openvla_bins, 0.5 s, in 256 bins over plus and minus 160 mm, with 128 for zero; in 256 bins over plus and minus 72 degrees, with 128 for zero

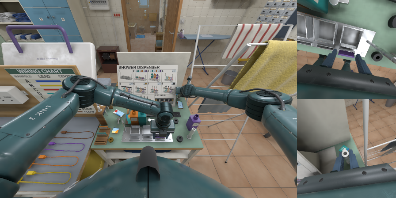R 252 -62 775, 10 -6 99, 99 10 -10, 16. L 64 201 538, -1 73 69, 100 0 1, 58. Base. Head 0 44. Camera 565, 0 -72 -69

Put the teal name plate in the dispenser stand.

128 128 128 128 128 128 27 63 102 110 128 128 128 144 128 128 128 128 128
